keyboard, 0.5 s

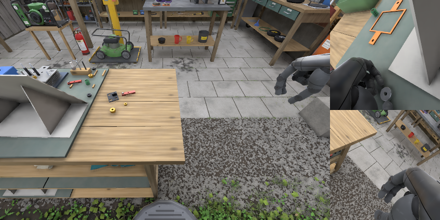R 334 246 276, 0 100 0, -26 0 97, 20, tips 15 30 124, 24 64 125, 7 64 125, -10 40 66, -21 39 59. L -773 478 241, 0 100 -1, 87 0 -50, 19, tips 17 -23 106, 17 -70 107, 6 -44 74, -10 -40 66, -22 -39 60. Base. Head 0 45. Camera 490, 0 75 67, 100 0 0

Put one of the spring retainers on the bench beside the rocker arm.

L> f5 x6 thumb -1 -5 0 index 0 4 0
